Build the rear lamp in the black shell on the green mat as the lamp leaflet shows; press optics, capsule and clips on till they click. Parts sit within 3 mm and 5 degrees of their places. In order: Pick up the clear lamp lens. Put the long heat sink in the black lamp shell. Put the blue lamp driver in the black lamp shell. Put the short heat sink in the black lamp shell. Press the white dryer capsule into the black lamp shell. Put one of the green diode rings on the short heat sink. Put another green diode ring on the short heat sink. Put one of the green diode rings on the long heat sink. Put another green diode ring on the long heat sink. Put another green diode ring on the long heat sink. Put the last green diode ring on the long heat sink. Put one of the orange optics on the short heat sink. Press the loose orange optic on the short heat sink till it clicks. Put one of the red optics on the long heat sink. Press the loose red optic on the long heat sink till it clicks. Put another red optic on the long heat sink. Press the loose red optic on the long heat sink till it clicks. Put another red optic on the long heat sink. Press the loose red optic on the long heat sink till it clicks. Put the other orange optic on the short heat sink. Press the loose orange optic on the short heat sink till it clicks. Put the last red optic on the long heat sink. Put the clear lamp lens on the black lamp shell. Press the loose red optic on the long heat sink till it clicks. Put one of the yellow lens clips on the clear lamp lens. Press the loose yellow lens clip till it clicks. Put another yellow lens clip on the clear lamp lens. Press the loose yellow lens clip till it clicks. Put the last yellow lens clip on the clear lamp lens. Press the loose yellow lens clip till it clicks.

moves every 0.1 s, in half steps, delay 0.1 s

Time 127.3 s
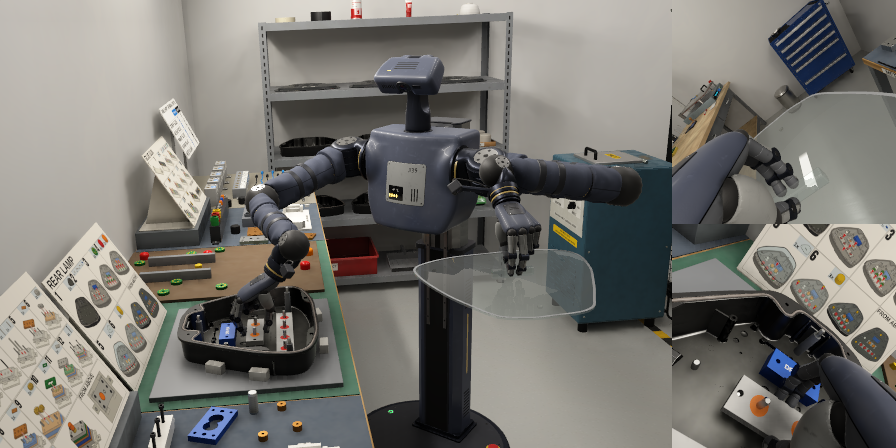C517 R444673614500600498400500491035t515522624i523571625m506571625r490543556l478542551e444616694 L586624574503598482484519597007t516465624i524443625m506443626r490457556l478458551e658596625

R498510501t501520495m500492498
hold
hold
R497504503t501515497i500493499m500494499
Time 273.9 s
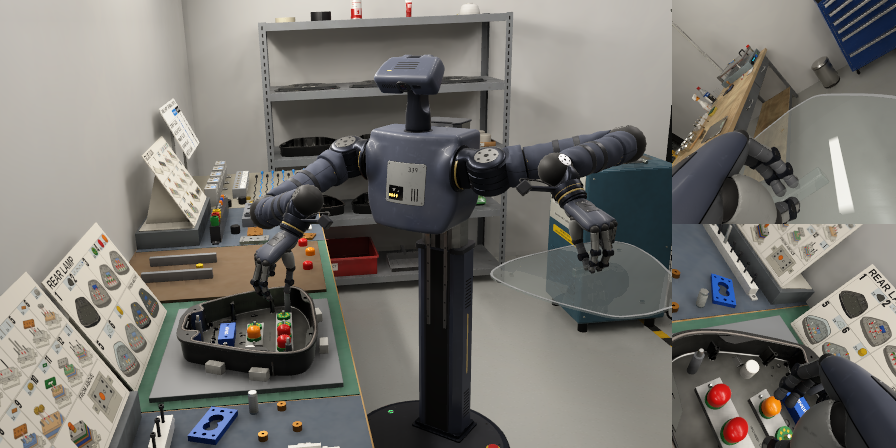C517 R459647610500600500418500443037t515521625i524573625m507573625r490540566l479540559e447623694 L625624574508598483461519590007t515464624i524442625m505442625r490457556l478458551e673579659

B500500468
R495500504 L494496500 B500500452
Li498511496 B500500441
R494500505500502497500 L494494502 B500500434
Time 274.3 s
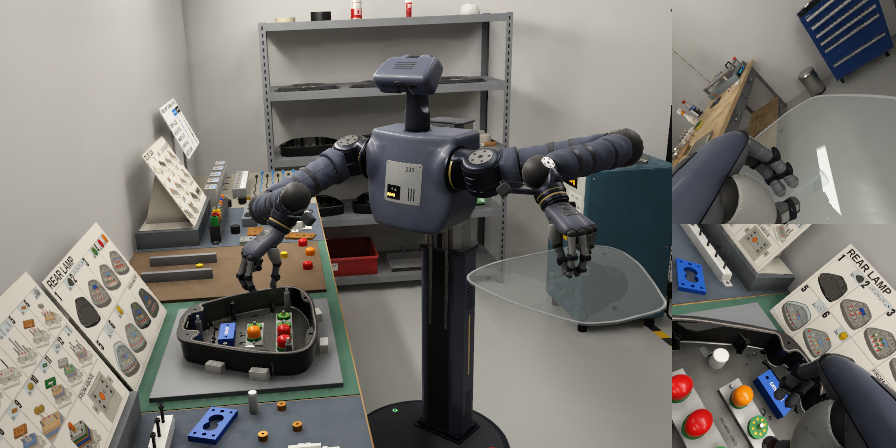C517 R445647624499600500411500455037t515521625i524573625m507573625r490540566l479540559e443623709 L605624567505598482473519595007t515464624i524442625m505442625r490457556l478458551e664579645

L497494503500502500500 B500500430
R500500503500500500500 B500500431
B500500437
B500500446
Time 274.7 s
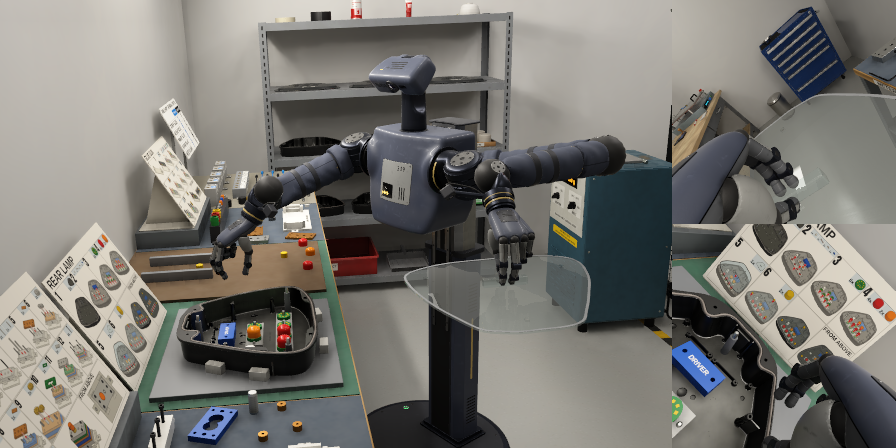C517 R426647650500600500403500474037t515521625i524573625m507573625r490540566l479540559e442623734 L571624561501598482494518598007t515464624i524442625m505442625r490457556l478458551e645579626

R502498499 B500500459
L504496502 B500500474
hold
R504498499 L506498500498498501500
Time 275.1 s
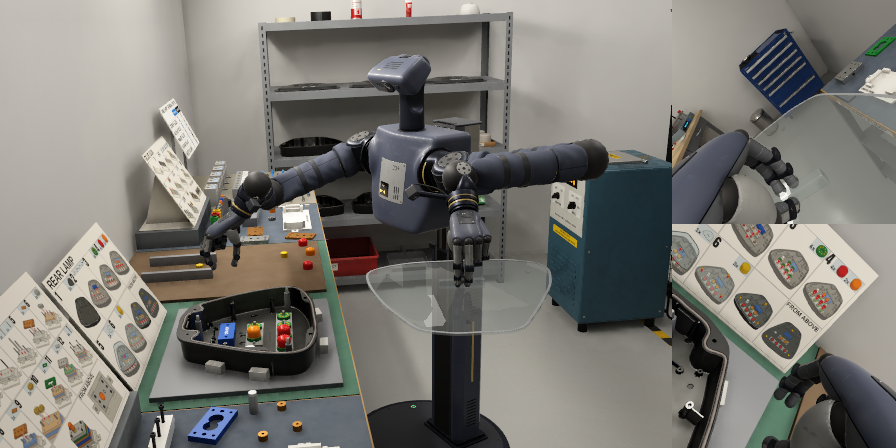C517 R420647662500600500402500483037t515521625i524573625m507573625r490540566l479540559e443623744 L557624561500598482503518598007t515464624i524442625m505442625r490457556l478458551e636579619

hold
L501496502
R498500501
hold
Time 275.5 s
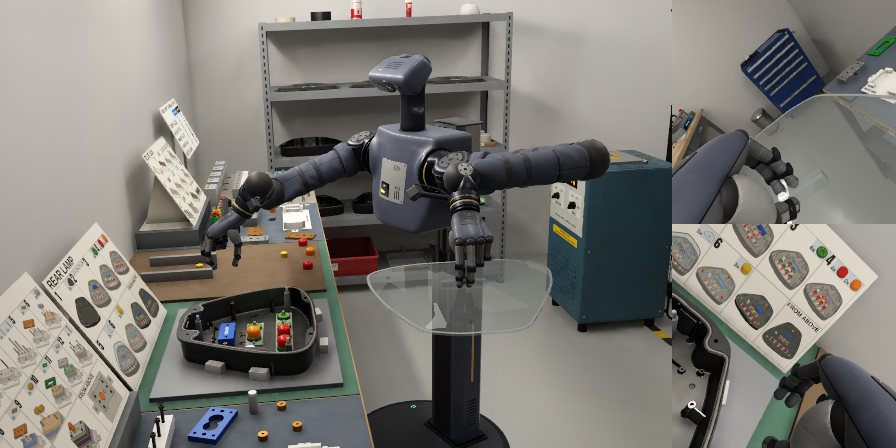C517 R421647661500600500402500482037t515521625i524573625m507573625r490540566l479540559e443623743 L558624561500598481501519598007t515464624i524442625m505442625r490457556l478458551e636579619

hold
hold
R511500519500488500500t500498500i500501500m500501500
R526500539500476500500
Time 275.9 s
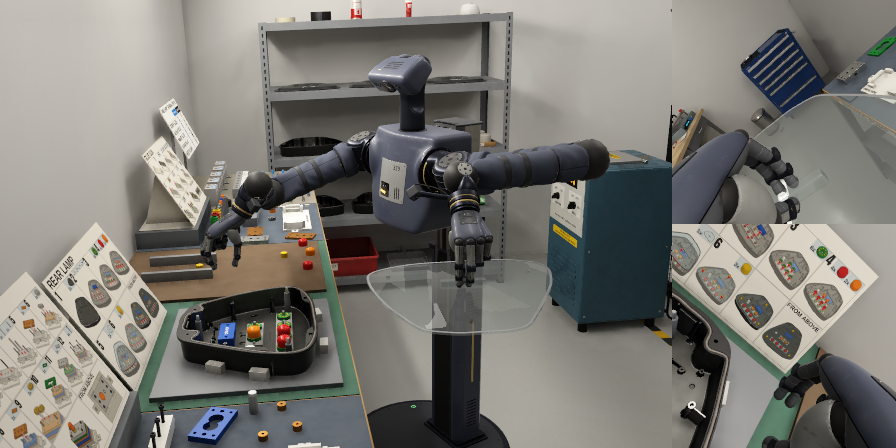C517 R422647662500600500402500479038t515521625i524573625m507573625r490540566l479540559e443624745 L558624561500598481501519598007t515464624i524442625m505442625r490457556l478458551e636579619

R532500552500468500500
R534500555500466500500
R534500555500464500500
R536502554499464498500
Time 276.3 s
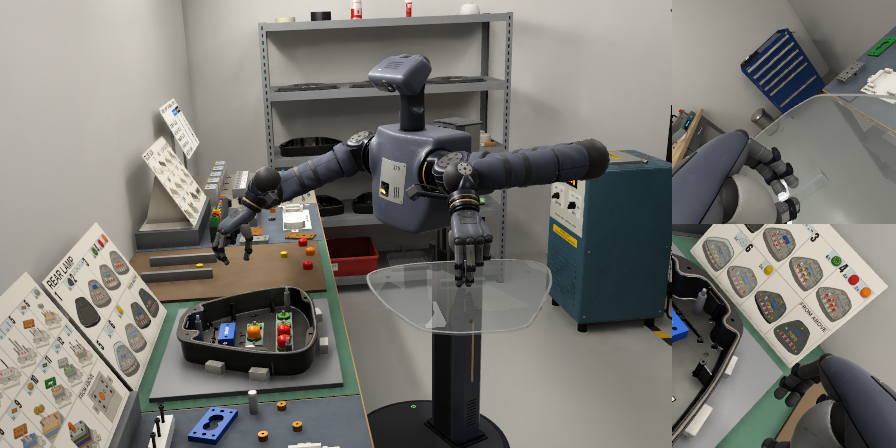C517 R429647673499600500411500455040t515519625i524574625m507574625r490540566l479540559e441627760 L558624561500598481501519598007t515464624i524442625m505442625r490457556l478458551e636579619

R534502555500464497500
R536502556502464499500
R536500556500464500500e505494575
R536500554499464498500
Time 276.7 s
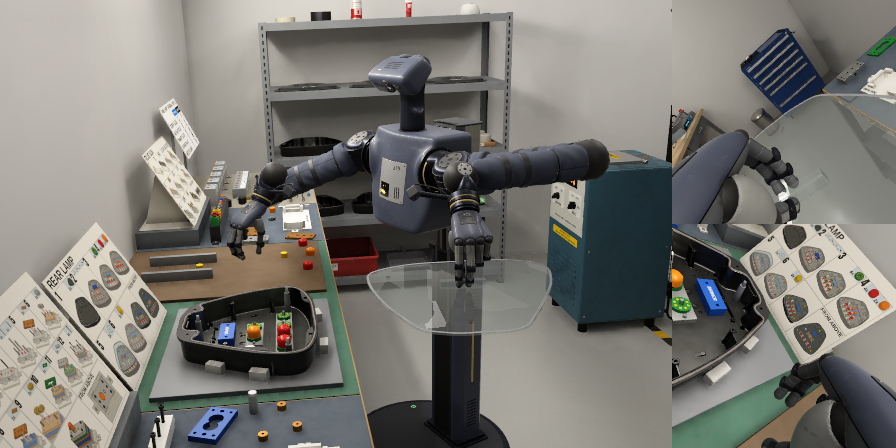C517 R437647687499600500428499430040t515519625i524574625m507574625r490540566l479540559e442628777 L558624561500598481501519598007t515464624i524442625m505442625r490457556l478458551e636579619

R536502554502464499500
R534502555502464499500
R534500555499464498500
R534500555499464498500
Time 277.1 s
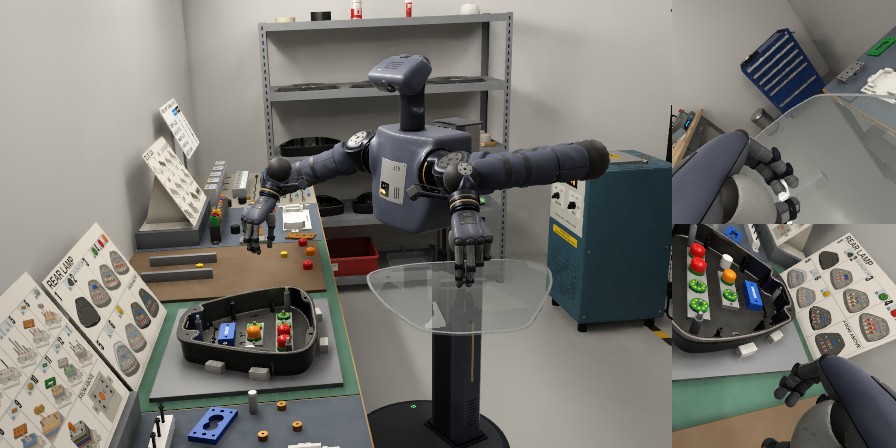C517 R445648698500600500450500414040t515519625i524574625m507574625r490540566l479540559e445626793 L558624561500598481501519598007t515464624i524442625m505442625r490457556l478458551e636579619

R534500555500464500500
R536502554500464500500
R536502554502464499500
R534500555502464499500
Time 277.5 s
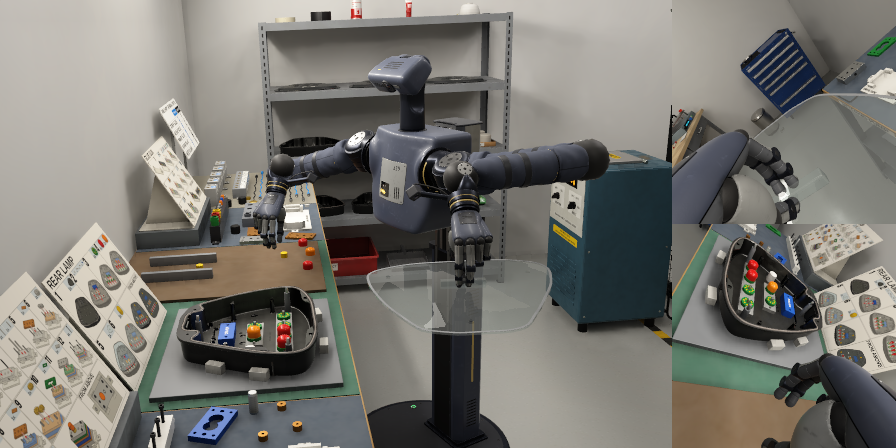C517 R453648710499600500475500403040t515519625i524574625m507574625r490540566l479540559e451622809 L558624561500598481501519598007t515464624i524442625m505442625r490457556l478458551e636579619

R534500555499464498500
R534502555499464498500
R537502555500464500500
R536504554500464500500
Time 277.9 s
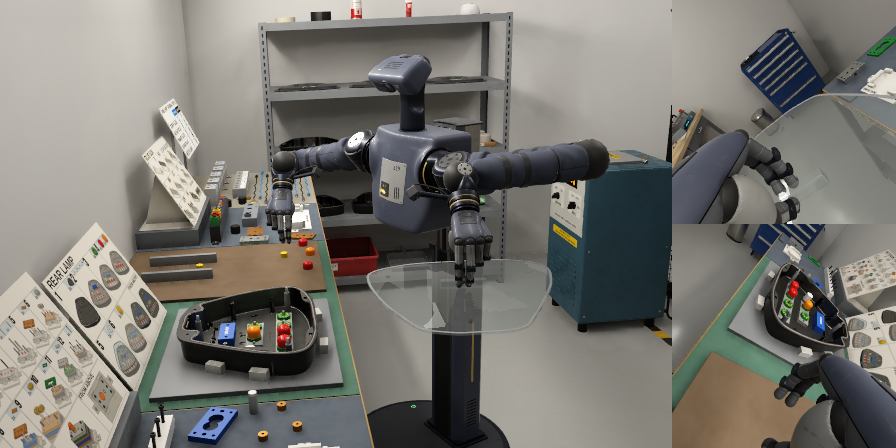C517 R460648720499600500498500400040t515519625i524574625m507574625r490540566l479540559e459614823 L558624561500598481501519598007t515464624i524442625m505442625r490457556l478458551e636579619

R533510553502464499500
R530520550502464499500
R528534545500464500500
R523544536499466498500
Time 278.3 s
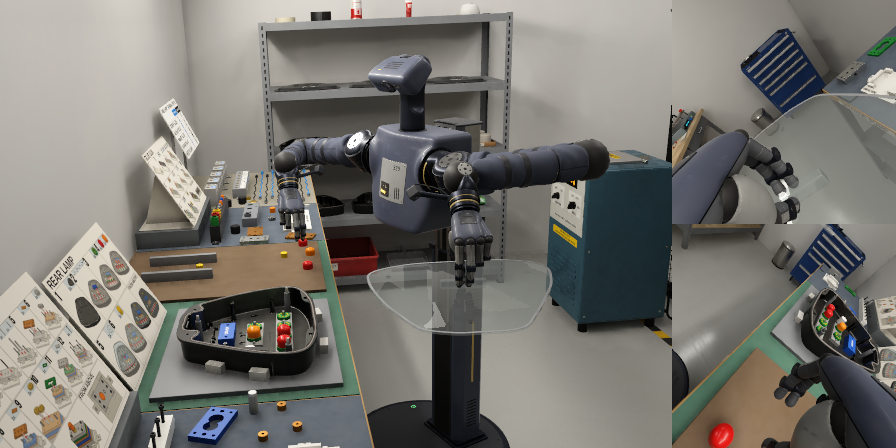C517 R466653731499600500525500403040t515519625i524574625m507574625r490540566l479540559e467606832 L558624561500598481501519598007t515464624i524442625m505442625r490457556l478458551e636579619

R514548522499468498500
R506544510500474500500
R501526504502484499500
R498508501
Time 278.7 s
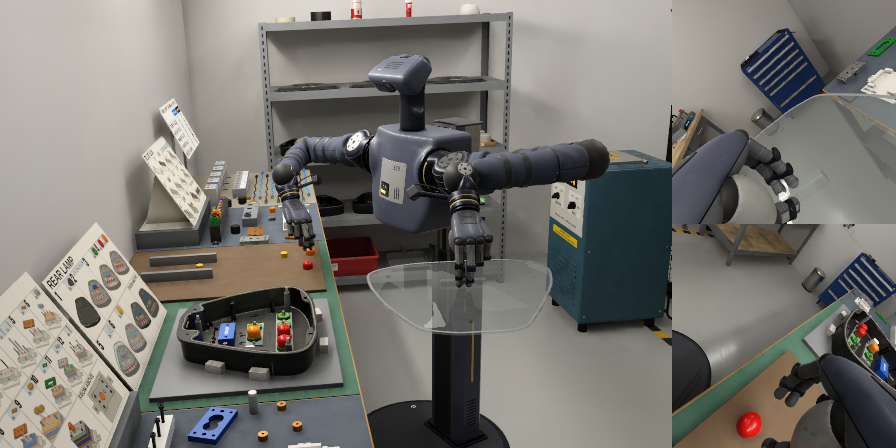C517 R468661734501600500542500409040t515519625i524574625m507574625r490540566l479540559e468608832 L558624561500598481501519598007t515464624i524442625m505442625r490457556l478458551e636579619

hold
R501500502
R501502502
R506518500500500503500 Li497512495m500509496
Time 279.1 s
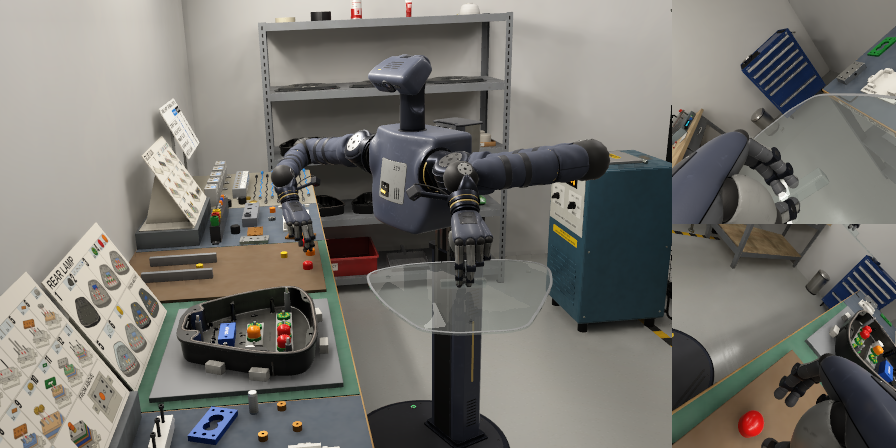C517 R468662734500600500543500410040t515519625i524574625m507574625r490540566l479540559e468608832 L558624561500598481501519598007t515464624i524442625m505442625r490457556l478458551e636579619

R511538501
R511550501
R507550502
R501542502
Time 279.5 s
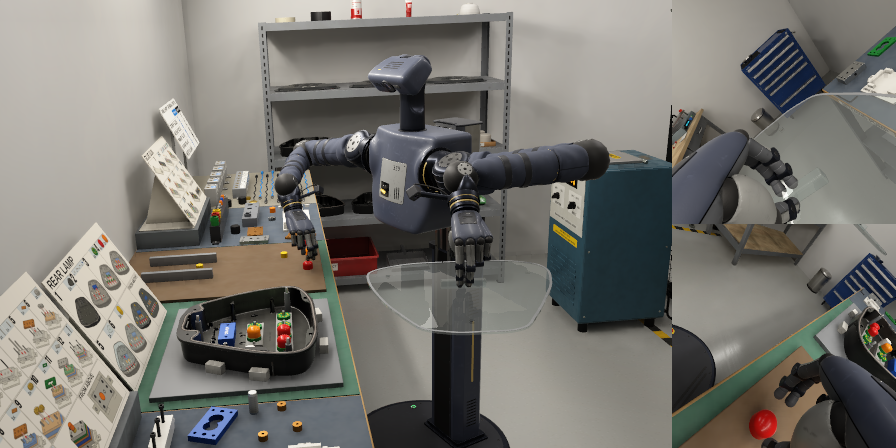C517 R470671734500600500543500410040t515519625i524574625m507574625r490540566l479540559e468611832 L558624561500598481501519598007t515464624i523442625m506442625r490457556l478458551e636579619

R498532501
R501518502
hold
hold
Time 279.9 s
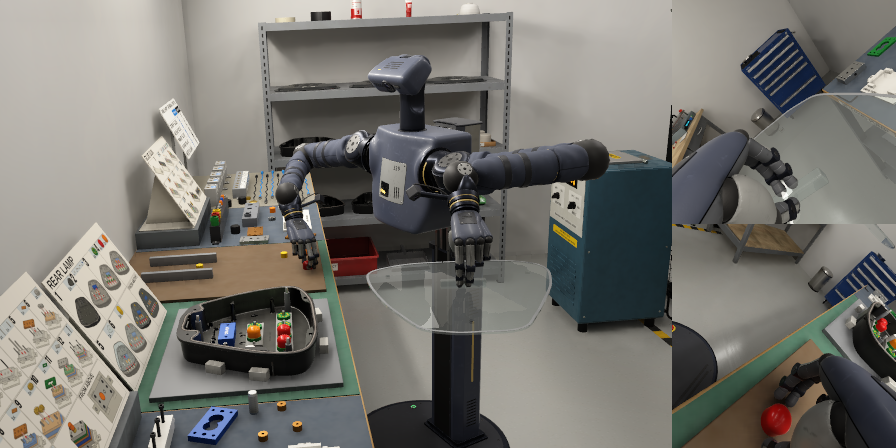C517 R470675734500600500543500410040t515519625i524574625m507574625r490540566l479540559e468613831 L558624561500598481501519598007t515464624i523442625m506442625r490457556l478458551e636579619

hold
hold
hold
hold
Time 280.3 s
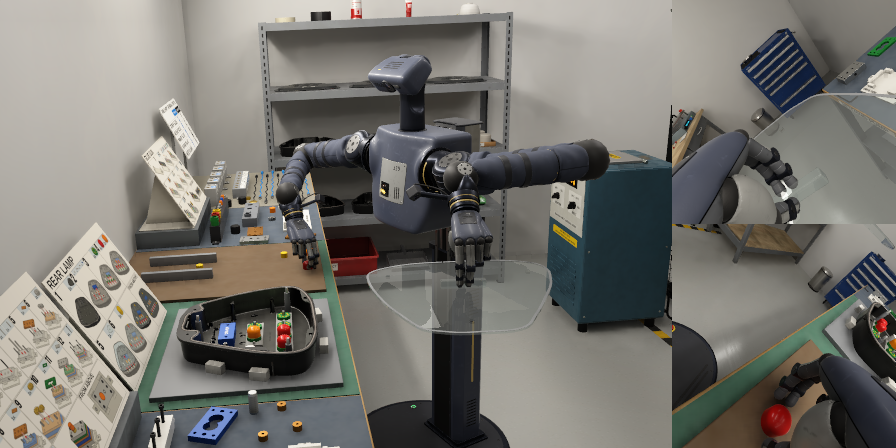C517 R470675734499600500543500410040t515519625i524574625m507574625r490540566l479540559e468613831 L558624561500598481501519598007t515464624i523442625m506442625r490457556l478458551e636579619

R497500500
hold
R500500500
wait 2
Rt500507500i500495500m500495500
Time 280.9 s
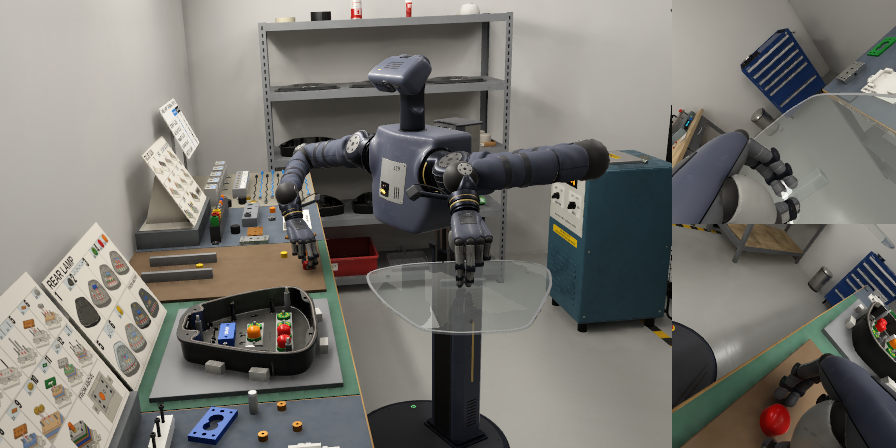C517 R470675733499600500543500410040t515519625i524574625m507574625r490540566l479540559e468613831 L558624561500598481501519598007t515464624i523442625m506442625r490457556l478458551e636579619

hold
Rt500506500i500495500m500495500
Rt500506500i500495500m500495500
Rt500505500i500495500m500495500
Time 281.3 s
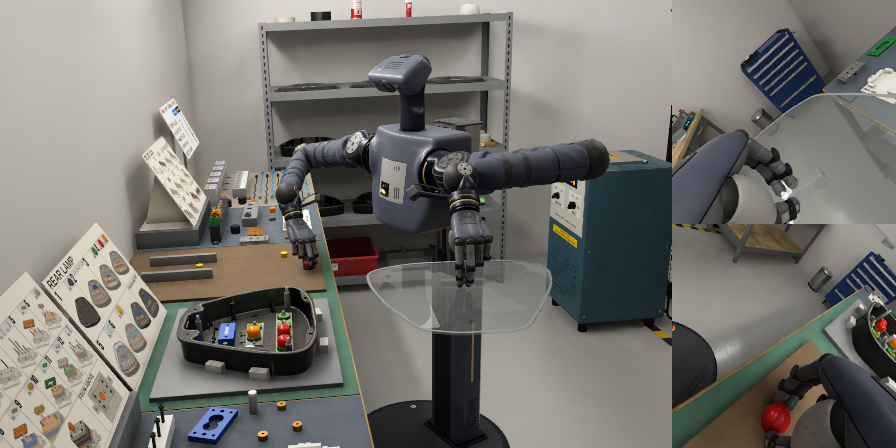C517 R470675733499600500543500410027t515526625i524568626m507568625r490540566l479540559e468613831 L558624561500598481501519598007t515464624i523442625m506442625r490457556l478458551e636579619

Rt500501499i499499500m499500500
Rt501508498i499497499m499498499r500500499
Rt501515496i499494498m500495498r500500497l500500498
Rt502519495i499491498m500492497
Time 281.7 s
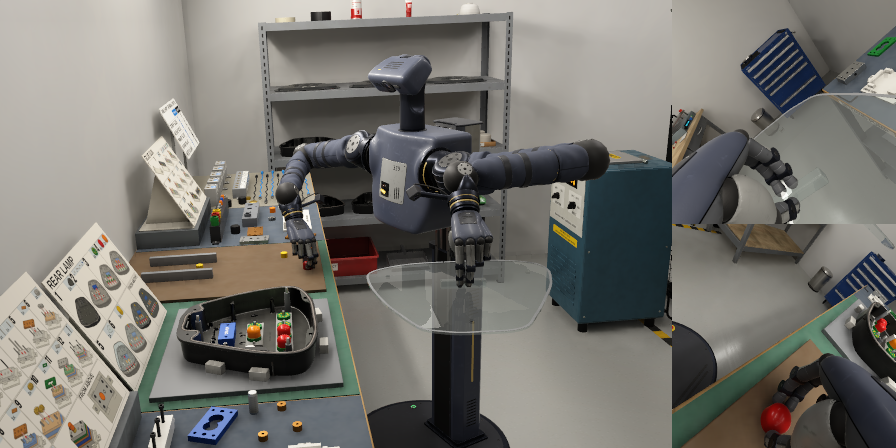C517 R470675733499600500543500410025t515528624i524567625m506567625r490540565l479540559e468613831 L558624561500598481501519598007t515464624i523442625m506442625r490457556l478458551e636579619

Rt502517495r500500497l501500497
R500488500t502517495i499490498m500491497r500500497
R500466500l501501498
R499444496i498490497r500500497l500500498
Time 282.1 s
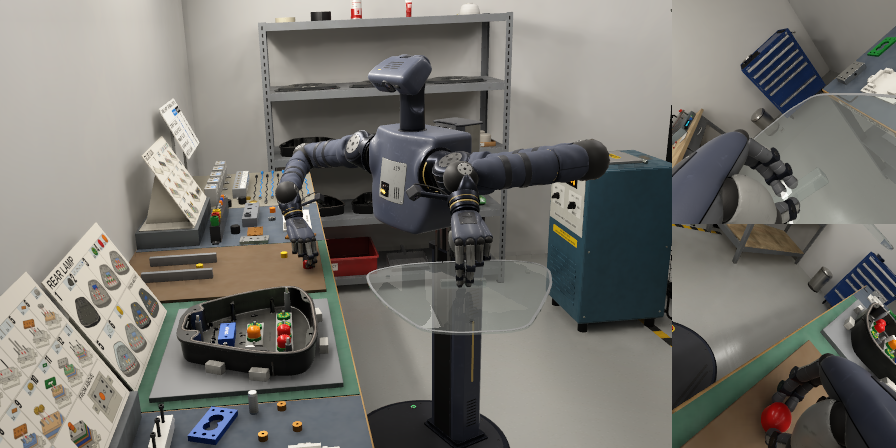C517 R470672733499600500543500410023t515529624i525567626m507567625r490540561l479540555e468612831 L558624561500598481501519598007t515464624i523442625m506442625r490457556l478458551e636579619

R499426487
R497426466500510497500r500501497l500500498e473508475
R493440437500524497500e454532450
R490458416500534500500m499492497r500501498l500501498
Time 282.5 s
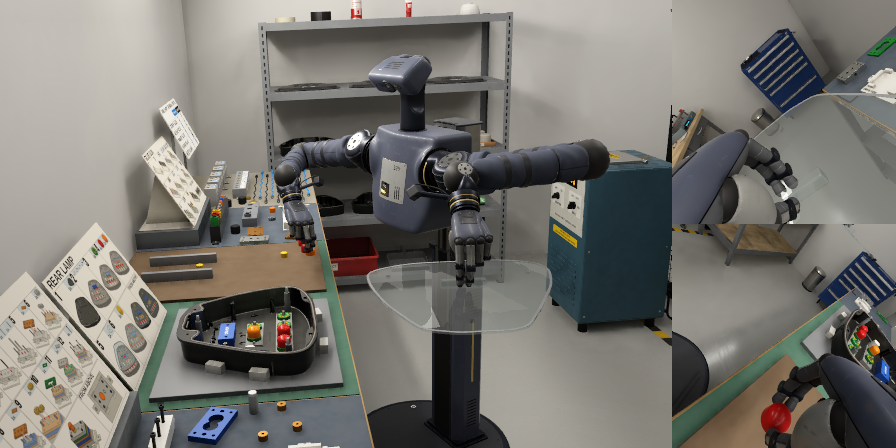C517 R470657726500600500535500406023t515528624i524567625m507567625r490541558l479540553e462614826 L558624561500598481501519598007t515464624i523442625m506442625r490457556l478458551e636579619

R488476407500538500500
R490490403500538500500
R490496403500538500500r500501499l500501499
R490498403498538501500 Lt501481493i499511496
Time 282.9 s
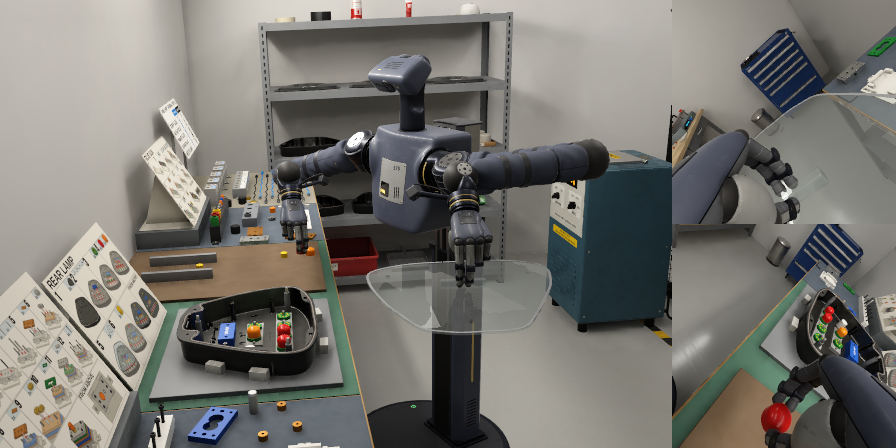C517 R467654705500600501508500400023t515528624i524567625m506567625r490541557l478541552e450626804 L558624561500598481501519598007t515464624i523442625m506442625r490457556l478458551e636579619

R490500403498538501500
R490500400498540501500t501517495r499501499
R489500401500540500500
R490500403500538500500
